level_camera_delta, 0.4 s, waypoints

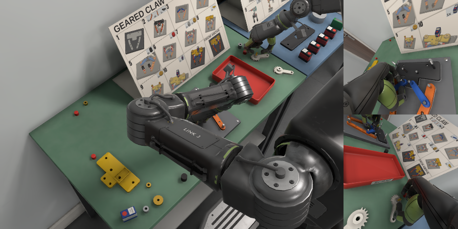R 315 892 891, -3 100 -1, -100 -3 -2, 12, tips 18 28 106, 17 66 108, 6 43 74, -10 40 66, -21 39 60. L 68 897 593, -5 100 0, 100 5 -8, 4, tips 18 -33 107, 18 -59 108, 7 -45 63, -10 -43 56, -22 -42 51. Base. Camera 915, 0 82 57, 100 0 0

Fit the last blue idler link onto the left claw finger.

R500518502500500500500t500500500i500500500m500500500r500500500l500500500 L500480500500500500507t500505500i500495500m500500502r500500501l500500501 B500500500
